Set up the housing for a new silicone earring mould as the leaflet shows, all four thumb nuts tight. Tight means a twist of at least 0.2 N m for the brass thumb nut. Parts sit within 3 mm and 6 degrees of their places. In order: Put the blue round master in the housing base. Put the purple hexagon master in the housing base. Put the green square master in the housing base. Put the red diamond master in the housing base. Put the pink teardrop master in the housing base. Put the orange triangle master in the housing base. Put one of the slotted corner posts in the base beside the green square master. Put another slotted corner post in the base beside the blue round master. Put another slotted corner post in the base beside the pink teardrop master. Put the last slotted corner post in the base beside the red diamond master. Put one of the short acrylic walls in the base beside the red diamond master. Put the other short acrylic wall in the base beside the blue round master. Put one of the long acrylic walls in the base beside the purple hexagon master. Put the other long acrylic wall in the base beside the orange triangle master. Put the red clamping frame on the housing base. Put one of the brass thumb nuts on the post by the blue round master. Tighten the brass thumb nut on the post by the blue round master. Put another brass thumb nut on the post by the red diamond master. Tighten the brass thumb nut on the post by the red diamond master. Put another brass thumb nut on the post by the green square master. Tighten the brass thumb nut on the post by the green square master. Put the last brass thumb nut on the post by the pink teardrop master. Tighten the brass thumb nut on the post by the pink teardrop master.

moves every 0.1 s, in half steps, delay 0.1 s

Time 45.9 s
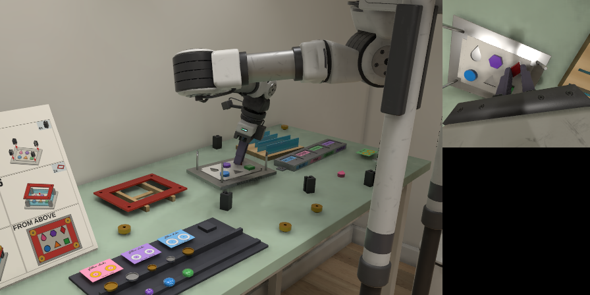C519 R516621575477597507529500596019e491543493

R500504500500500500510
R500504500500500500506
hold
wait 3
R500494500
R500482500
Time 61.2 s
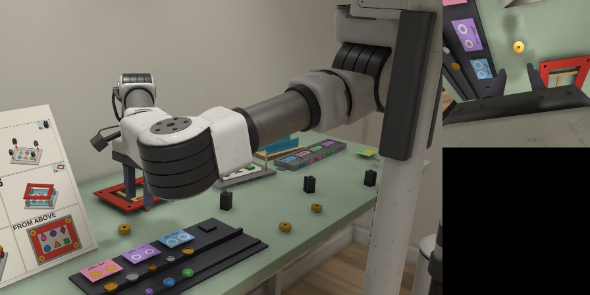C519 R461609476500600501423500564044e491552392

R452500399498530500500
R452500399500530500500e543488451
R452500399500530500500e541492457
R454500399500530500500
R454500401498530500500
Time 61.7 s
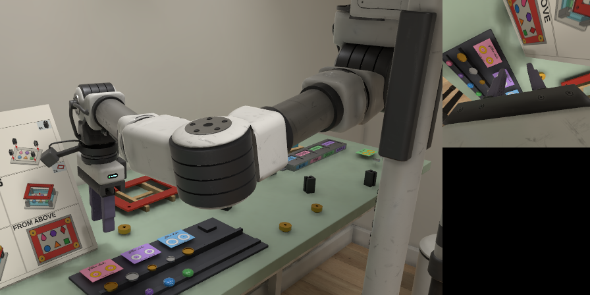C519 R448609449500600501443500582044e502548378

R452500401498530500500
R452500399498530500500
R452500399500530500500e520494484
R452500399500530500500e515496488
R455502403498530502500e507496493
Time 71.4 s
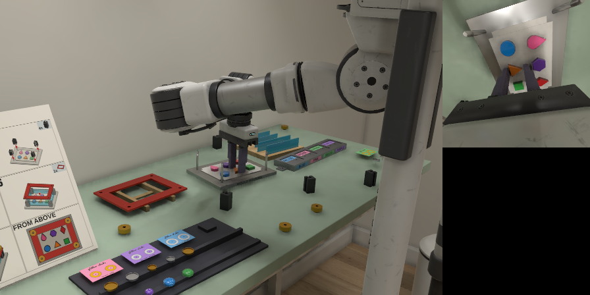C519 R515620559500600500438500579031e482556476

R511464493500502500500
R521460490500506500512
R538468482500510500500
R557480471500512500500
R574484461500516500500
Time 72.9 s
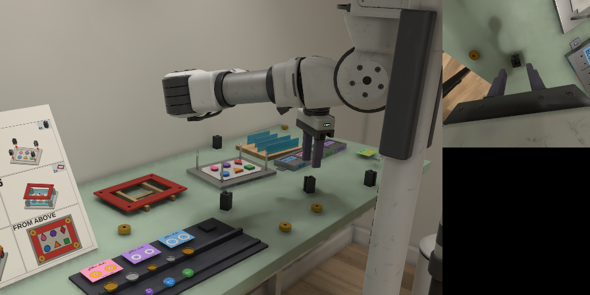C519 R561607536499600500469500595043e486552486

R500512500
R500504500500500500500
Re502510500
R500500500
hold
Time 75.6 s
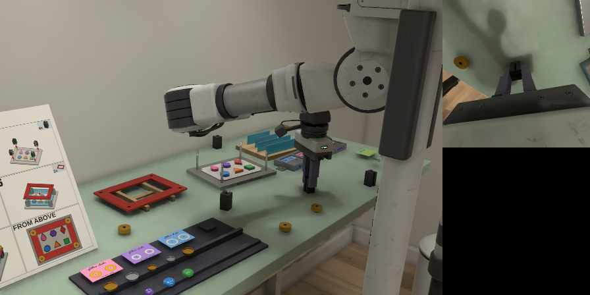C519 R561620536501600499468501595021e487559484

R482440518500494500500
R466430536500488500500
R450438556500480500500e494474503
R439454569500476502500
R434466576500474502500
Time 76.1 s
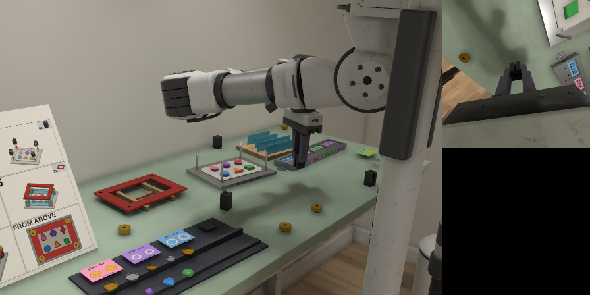C519 R552605545501600499457501590021e486552485

R432468576502474502500
R436472572502474502500
R443478563502478502500
R462496541502486500500
R484516518502494500500
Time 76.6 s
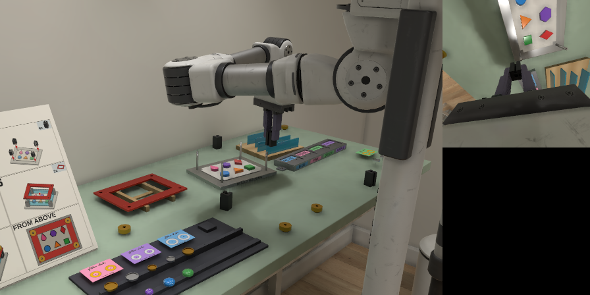C519 R536598564500600500439500579021e487546489

R496522504
R500514500
R500506500
hold
hold
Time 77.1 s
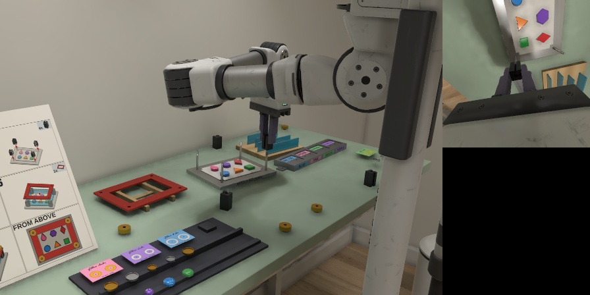C519 R535602565500600500438500578021e487548489

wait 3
R500504500
R500506500
R500506500
R500506500
R500506500
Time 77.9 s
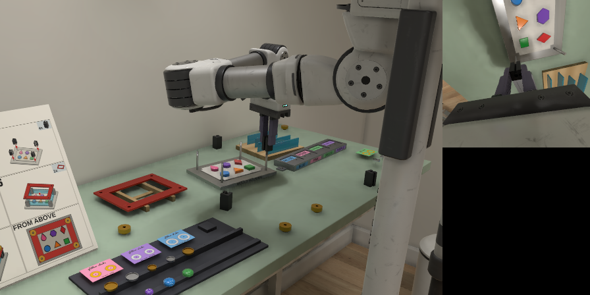C519 R535603565500600500438500578021e487548489

R500506500
R500506500
R500506500500500502500
R502508500500500504500
R504508500501500506500
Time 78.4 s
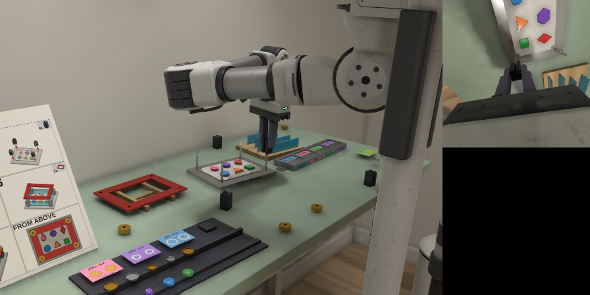C519 R535604565499600500438499578021e487549489

R502506500501500506500
R502506500500500504500
R502508500500500502500e504510504
R502508500
R500508500
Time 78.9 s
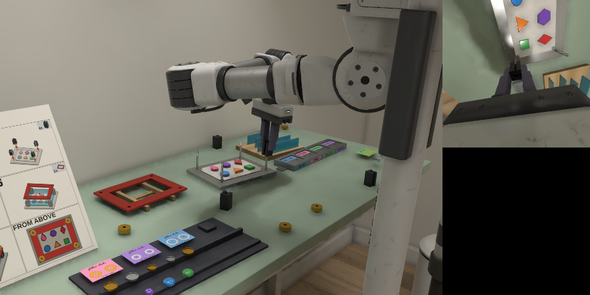C519 R535606564495600500438496578021e488549490

R500510500500500498500
R500512500500500496500
R500512500499500494500
R500512500499500492500
R498510500499500494500
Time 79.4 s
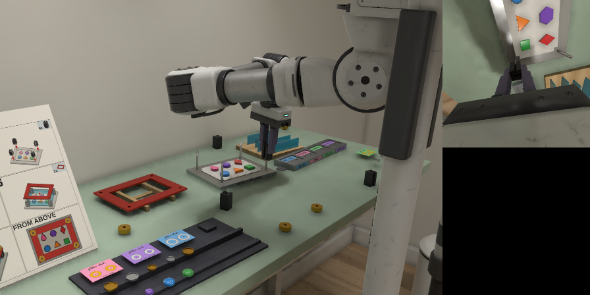C519 R535609564498600500438498578021e488551489

R500510500
R500512500
R502512500
R502510498
R502510498
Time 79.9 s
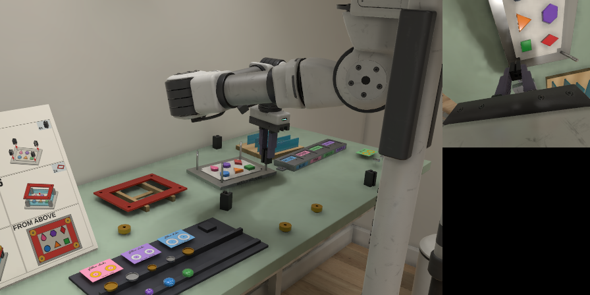C519 R535612564500600500437500578021e488553488

R502512498
R502514498
R504512498
R504512498
R502512498
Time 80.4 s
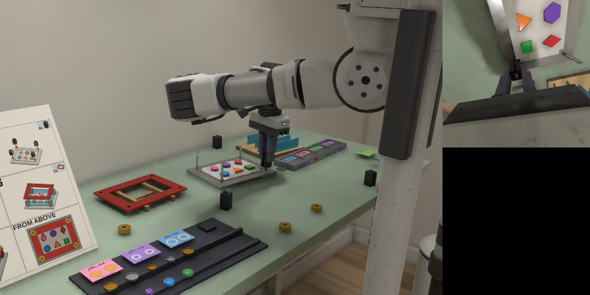C519 R535615565499600501437499578021e488554488

R502512498
R502510498
R504508498
R504506498
hold
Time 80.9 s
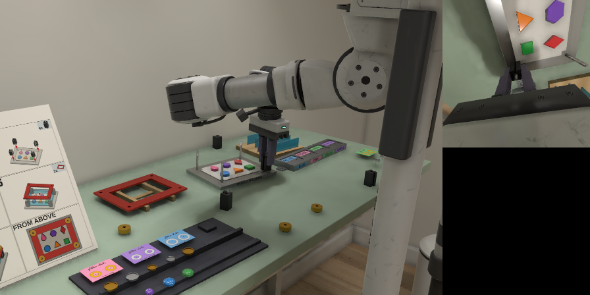C519 R535617565500600500437499578021e488555488

R502504498
hold
hold
R500500500500500500500
hold
hold
hold
R500500500500500500510
R500500500500500500506
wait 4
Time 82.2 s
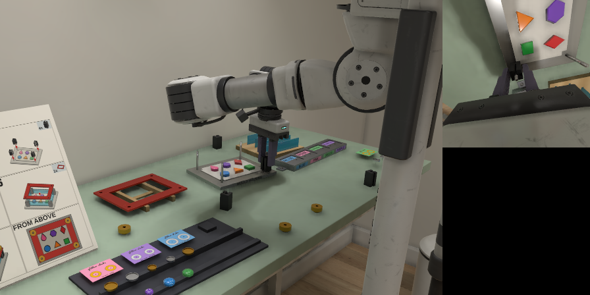C519 R535617565500600500438499578027e488555488

R500498500
R502488498
R502474498
R502456500
R500444498
R497444488500498500500
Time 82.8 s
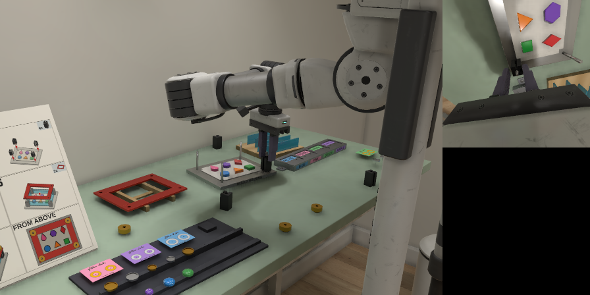C519 R535612564500600501437499578027e488553488

R487454475500494500515
R476474452500488500500
R464492432500484500500
R456502412498480498500e466518411
R450504401498478498500
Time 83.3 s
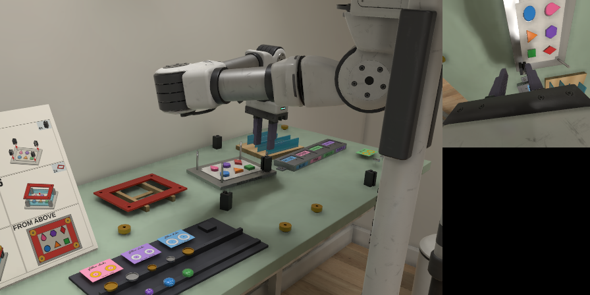C519 R530603552499600501431499572042e480550474

R448504395500476500500
R448504393500476500500
R448506395498476500500
R448506395498476500500
R450504399498478500500e504506375
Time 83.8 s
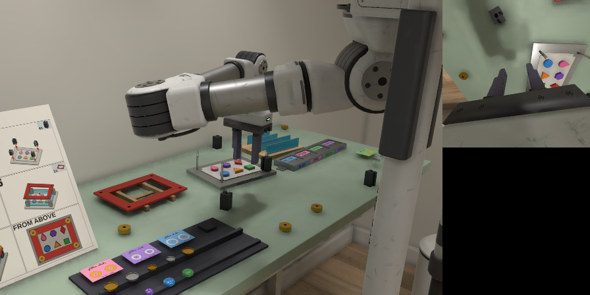C519 R518604528500600501418499557042e475552448

R455504406498480498500e513508384
R469516437498486498500e515512422
R482526468498492500500
R495524489
R498514498
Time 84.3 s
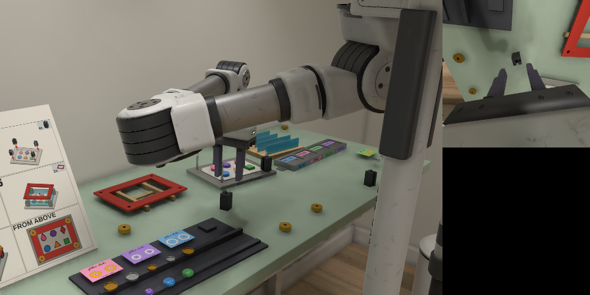C519 R508607508500600500410500544042e478554424

R500506500
hold
hold
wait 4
R498502500
hold
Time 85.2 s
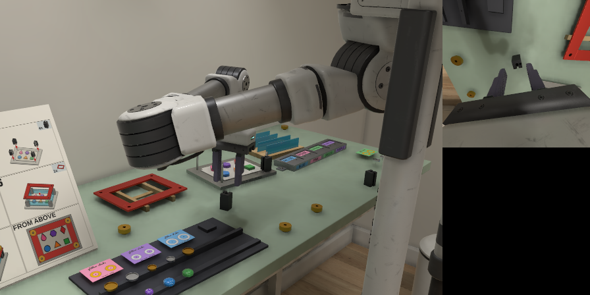C519 R508609508500600500410500544042e478555423

hold
hold
R500512502
R500524502500500498500
R500532500
R498532500
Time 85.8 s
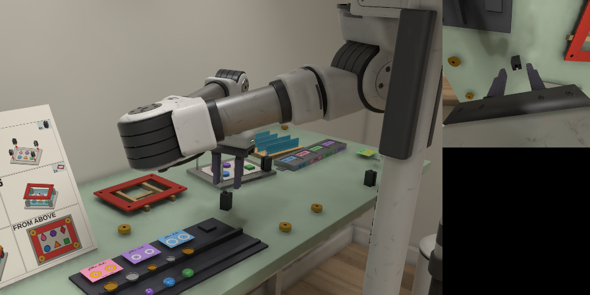C519 R508611508500600500410500544042e478556423

R498528500
R500526500
R500522500
R500518500498500500500
R500510500
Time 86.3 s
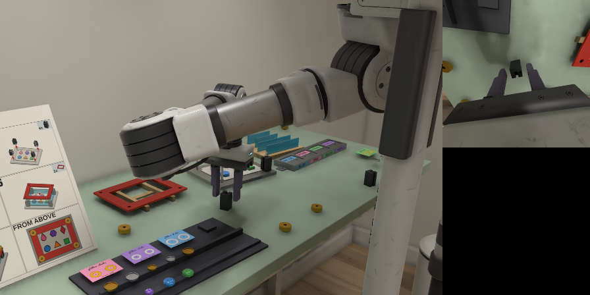C519 R508619508501600500410501544042e479559423

hold
hold
R500500500500500500470
hold
hold
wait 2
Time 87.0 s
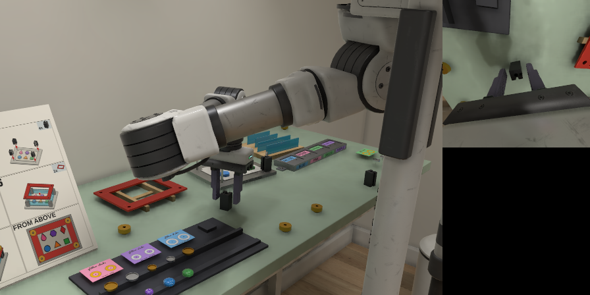C519 R508620508501600499410501544039e479559423

hold
hold
hold
R500480502
R499458508500504500500
R498436532500514500500e484472536
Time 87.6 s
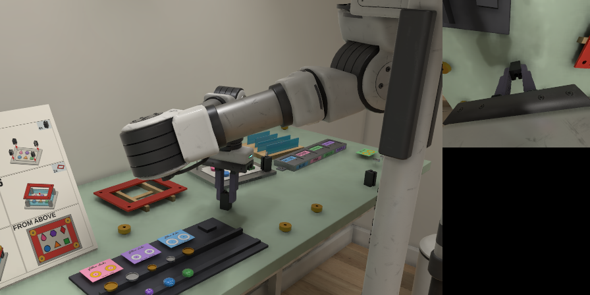C519 R508617508501600499410501544022e478557424

R497426559500524500500e481472565
R494436587500532500500e480466591
R492452604502540500500e485464600
R492460606502542502500e493470601
R493466595502538502500
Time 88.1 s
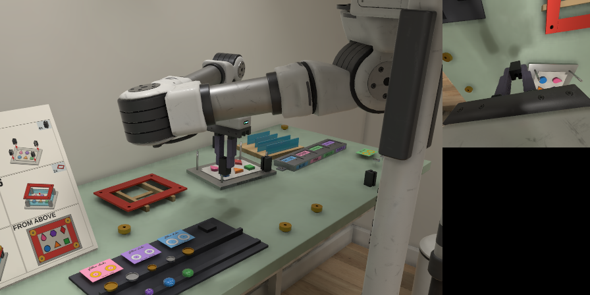C519 R506602528501600499425501567022e474548447

R493490565502526502500
R496512535502514500500
R497518512
R500514504
hold
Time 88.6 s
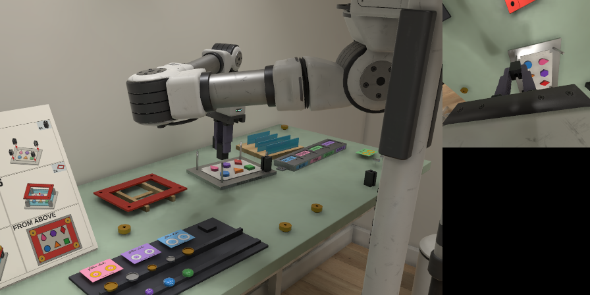C519 R505601540500600500438500578022e475548456

hold
hold
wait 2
R500502498
R498504498
R498506498
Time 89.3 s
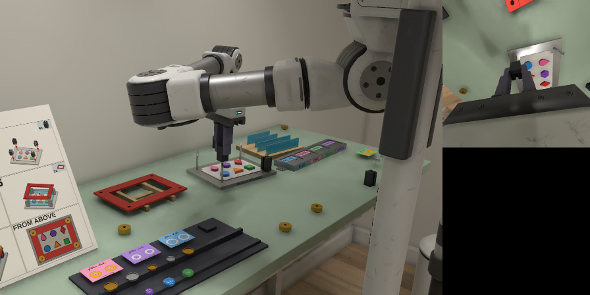C519 R505602540500600500437500578022e475548456

R500506500
R500506500
R500506500
R500506500
R500506500
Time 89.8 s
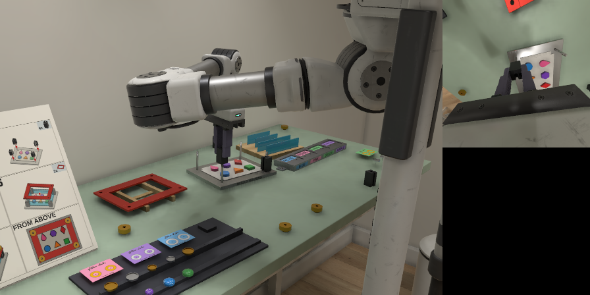C519 R504604540500600500437500578022e475548455

R500506498502500500500
R500508498504500500500
R500508496506500499500
R500508496506500501500
R498506498
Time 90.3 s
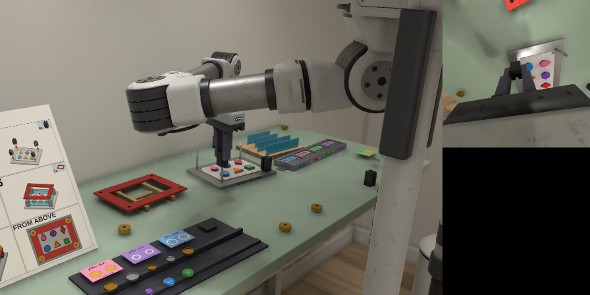C519 R505605540501600504437497578022e475550453

R498508498500500500500
R498510498
R498510498
R498510498
R498510500494500501500
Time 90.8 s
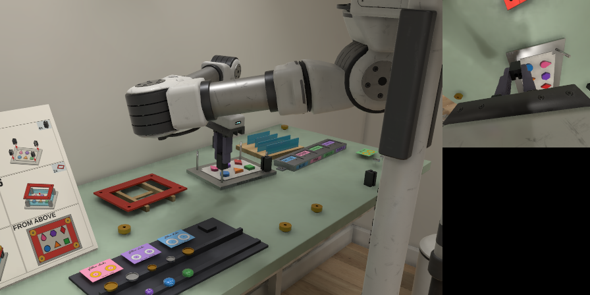C519 R505607540501600506438496578022e475551452

R498512500492500501500
R498512500492500503500
R498512500494500503500
R498512500
R498512498
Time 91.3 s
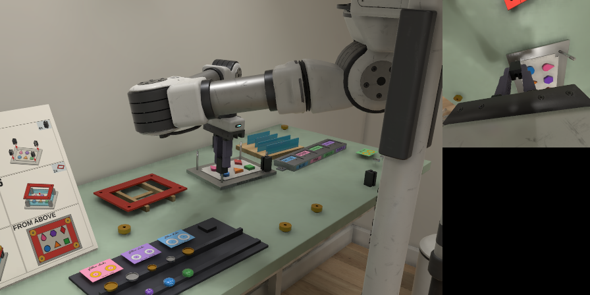C519 R505611540500600500438500578022e476552455

R498512498
R498510496
R498512496
R498512496
R498514496
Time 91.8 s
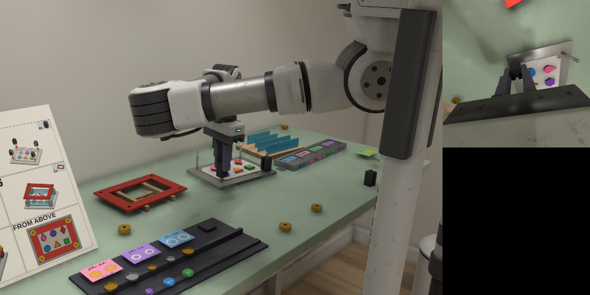C519 R505613540500600501438499578022e476553455

R498514496
R498514496
R498512496
R498512496
R498510496
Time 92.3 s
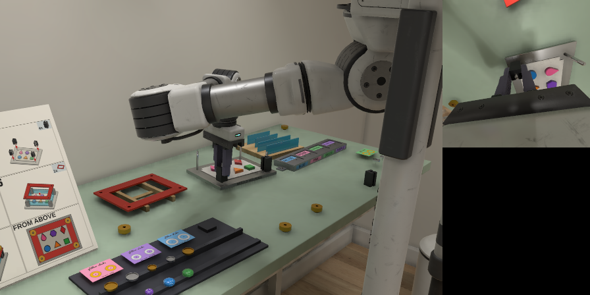C519 R505616540500600501438499578022e476554455

R498510496
R498510496
hold
hold
hold
R500500500500500500500
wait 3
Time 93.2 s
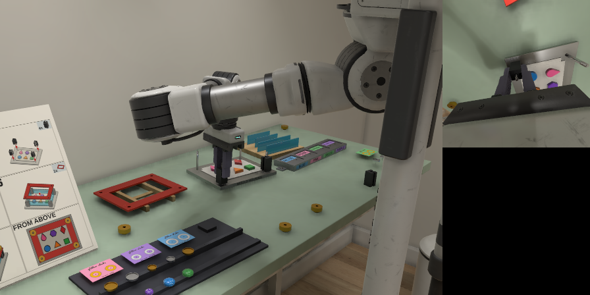C519 R505617540500600501438499578022e476554455

R500500500
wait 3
R500500500500500500510
R500500500500500500505
hold
hold
R500498500
R500490498
R500480498
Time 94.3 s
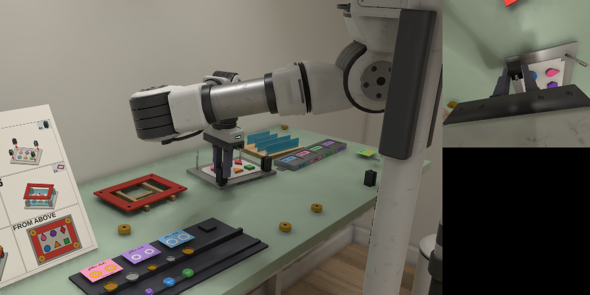C519 R505617540500600500438500578027e476554455

R500462498
R500446500
R510444501
R527454503500500500515
R549472504500502500500
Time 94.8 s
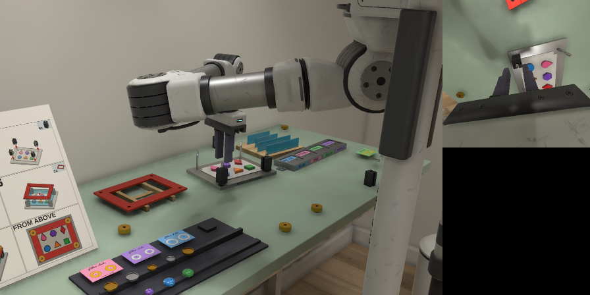C519 R507604540500600501438499578027e475548456

R571488506
R594500509e512510551
R608504510500502500500e517514562
R616504511e522514572
R618502511500502498500e529512579
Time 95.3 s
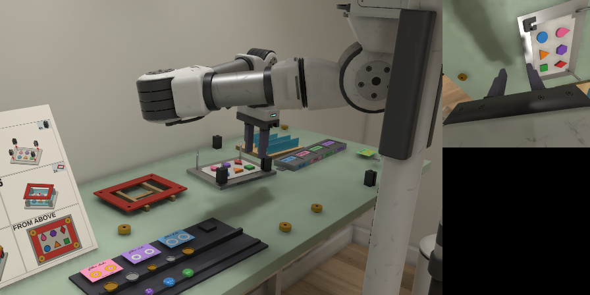C519 R529603542499600501439499579042e477549466

R618502511500502498500e536512582
R616502511
R616502511500502500500
R616502511500504500500
R616502511
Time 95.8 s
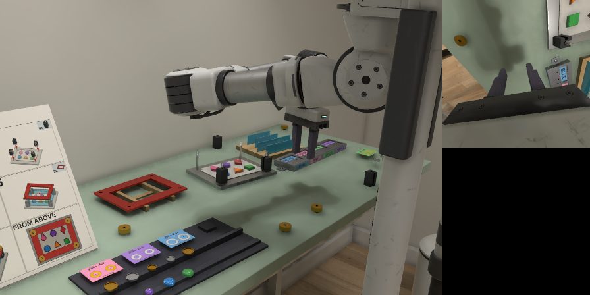C519 R563604546499600500441499581042e490551493

R616502511500502498500
R616502511500502498500e575512578
R616502511
R612502511500502500500
R604502510
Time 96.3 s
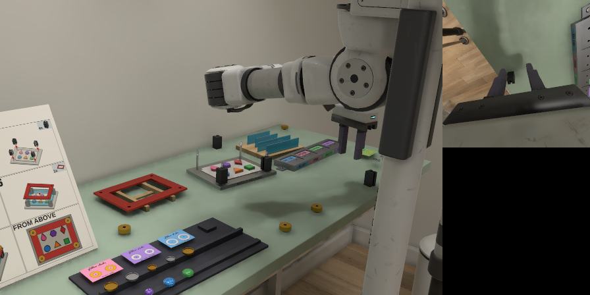C519 R593604549499600500442500582042e511553514

R571512506500502498500
R537524504
R512524503
R504514502
R500506500
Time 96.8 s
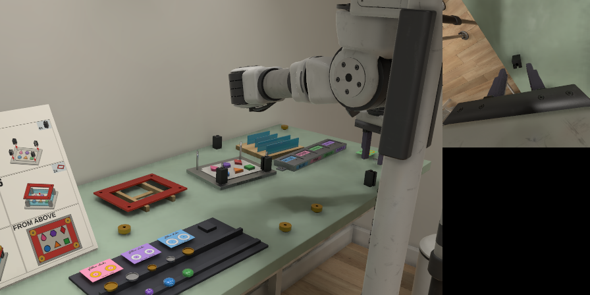C519 R604608550500600500443500582042e519554519

hold
hold
hold
hold
R500514500
R498526502500502500500
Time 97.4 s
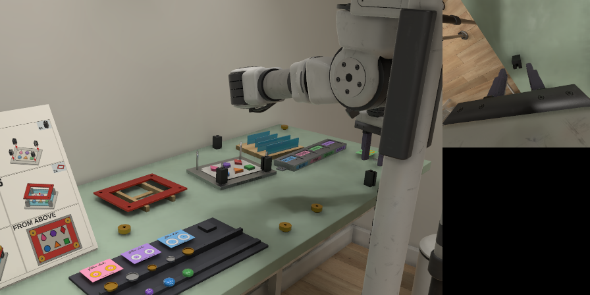C519 R604609550500600500443500582042e519555519

R498532502
R498532502500502500500
R500530500
R500526500
R500524500
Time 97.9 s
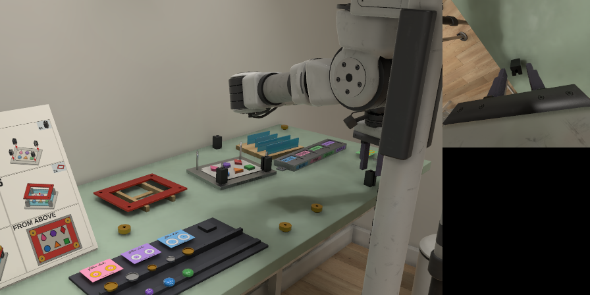C519 R603617550500600500444501583042e520558518

R500520500
hold
R500504500
R500500500500500500470
R500500500
Re500506498
